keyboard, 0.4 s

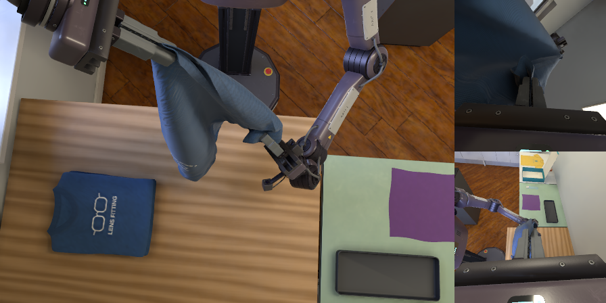R -76 408 185, 76 63 -16, -6 -17 -98, 3. L 93 778 146, -59 -71 39, 34 -66 -67, 3. Base. Camera 2074, 1 99 14, 100 -1 0

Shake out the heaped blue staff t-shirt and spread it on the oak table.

R> a7 f6 s1 x3 L> d24 r20 w1 k8 q10 j5
